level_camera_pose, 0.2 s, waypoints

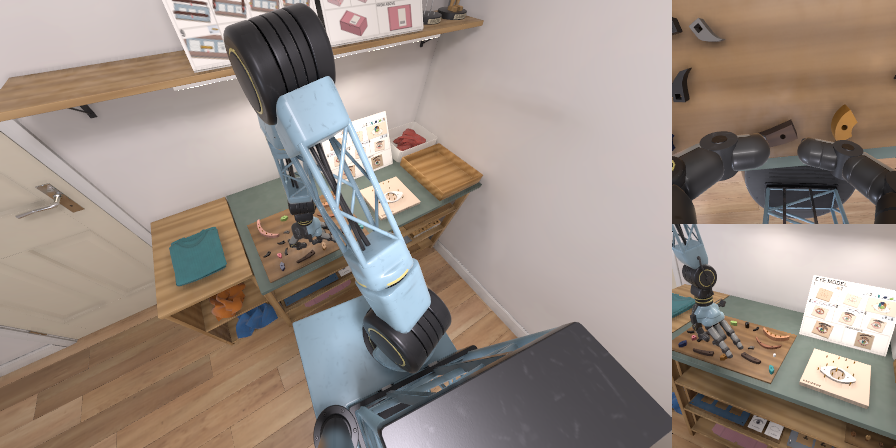R -114 838 502, 0 100 0, 94 0 34, 21, tips 0 -23 158, 30 125 157, 0 21 160, -30 124 157. Camera 904, 0 81 59, 100 0 0
R471709376500600500594500534021t500500500i500500500m500500500r500500500

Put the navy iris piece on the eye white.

R458709366500600500594500535021t500500501
